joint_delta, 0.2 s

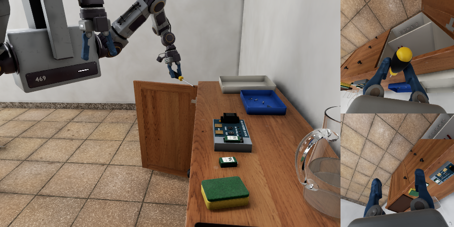R joints 156 -14 45 73 40 -78 7, 365 16 1099, 0 0 -100, 0 100 0, 72. L joints 141 30 -95 119 -65 -19 -69, 138 520 897, 31 -2 -95, 6 100 0, 26. Torso joints 405. Base. Camera 1014 -291 1209, -69 60 -41, 67 74 -4

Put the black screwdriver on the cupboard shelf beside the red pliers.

R497497497492498498500500 L500498503495501499507474 B483492514
